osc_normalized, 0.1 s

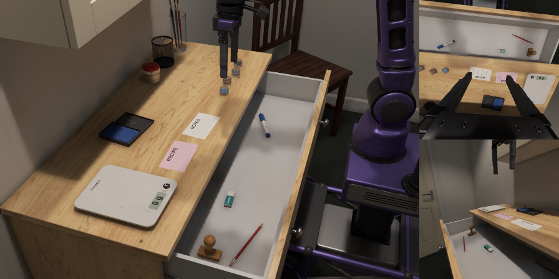R 440 74 410, 0 0 -100, 0 100 0, 80. Camera 140 1075 964, 27 -75 -61, -94 -33 -1

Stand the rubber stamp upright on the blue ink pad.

[0.000, 0.001, 0.000, 0.001, 0.000, 0.000, -1.00]
